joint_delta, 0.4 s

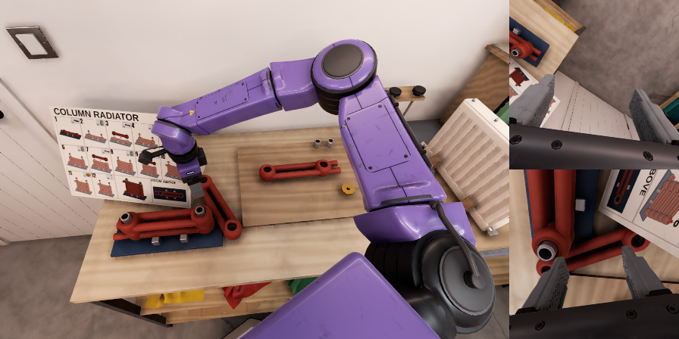R joints 112 26 55 93 88 78 -45, 523 -109 152, 1 -1 -100, 98 -18 1, 67. L joints 169 1 -19 86 33 -100 12, 469 371 461, 0 0 -100, 0 100 0, 94. Torso joints 835. Base. Head -33 52. Camera 113 -43 695, 52 -34 -79, -54 -84 0

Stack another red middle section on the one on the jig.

R496529485525490474160500 B500500500 E501500
